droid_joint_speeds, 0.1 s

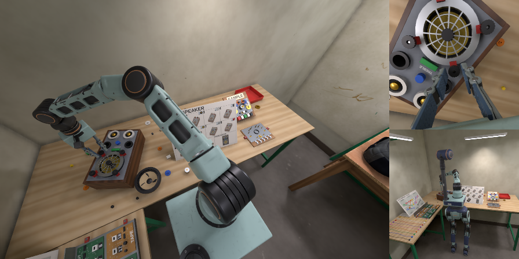R joints -13 66 61 72 -57 73 -135, 480 418 955, 0 0 -100, -47 88 0, 33. Torso joints 418. Base. Head -24 52. Camera -12 104 1547, 56 -25 -79, -41 -91 0

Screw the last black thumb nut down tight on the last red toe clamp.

[0.00, 0.00, 0.00, 0.00, 0.00, 0.00, 0.00, 0.90, 0.000, 0.000, 0.000, 0.00, 0.00, 0.00]
